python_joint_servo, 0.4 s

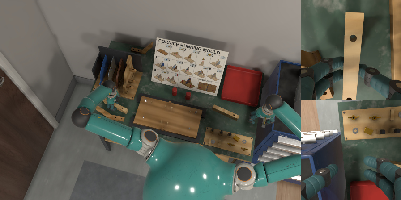R joints 117 88 -72 121 111 -95 -34, 411 -255 219, 1 0 -100, -8 100 -1, 40, tips 0 -29 146, 12 28 147, -12 28 147. L joints 86 125 -94 114 -76 58 -2, 306 543 41, 0 -1 -100, 99 -13 0, 17, tips 0 17 145, 12 -16 146, -12 -16 146. Torso joints 413. Base. Camera -332 9 1718, 40 19 -90, 36 -93 -3
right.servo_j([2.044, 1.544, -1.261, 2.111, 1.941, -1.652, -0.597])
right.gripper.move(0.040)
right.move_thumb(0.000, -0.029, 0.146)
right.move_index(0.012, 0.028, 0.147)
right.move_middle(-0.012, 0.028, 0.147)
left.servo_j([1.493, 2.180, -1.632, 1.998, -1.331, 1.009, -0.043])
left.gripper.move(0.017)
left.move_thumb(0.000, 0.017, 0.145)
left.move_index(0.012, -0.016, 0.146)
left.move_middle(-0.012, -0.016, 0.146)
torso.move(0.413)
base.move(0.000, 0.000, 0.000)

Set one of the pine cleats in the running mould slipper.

right.servo_j([2.045, 1.544, -1.260, 2.111, 1.941, -1.652, -0.597])
left.servo_j([1.562, 2.213, -1.628, 2.005, -1.320, 1.086, -0.051])
left.gripper.move(0.002)
left.move_thumb(0.000, 0.003, 0.139)
left.move_index(0.012, -0.005, 0.142)
left.move_middle(-0.012, -0.006, 0.142)
